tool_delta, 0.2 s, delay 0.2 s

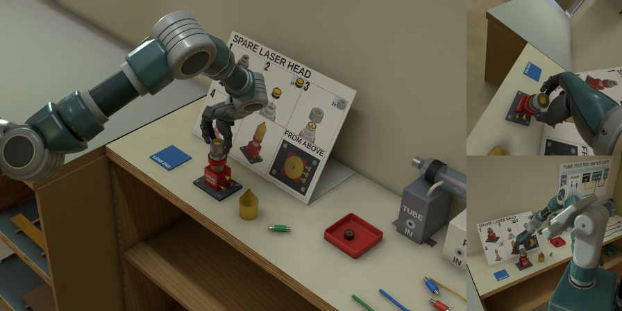R -24 1091 1528, 1 100 2, -60 -1 80, 44, tips 15 17 124, 24 76 125, 6 77 125, -10 40 66, -21 40 59. Base. Camera 1222, 1 59 81, 100 -1 0

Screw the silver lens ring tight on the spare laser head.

R500502500499501400501t500500500i500500500m500500500r500500500l500500500
